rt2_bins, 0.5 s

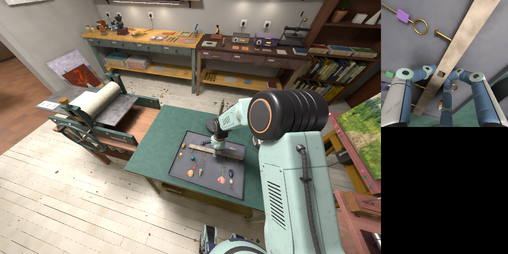R 466 173 19, 0 -2 -100, 100 -6 0, 17, tips 0 -26 145, 6 11 140, -5 11 140. Base. Camera 46 229 729, 62 16 -77, 24 -97 0

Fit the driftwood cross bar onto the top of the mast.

0 128 128 150 128 128 128 250 128 121 133 138 129 134 118 129 134 128 128 128
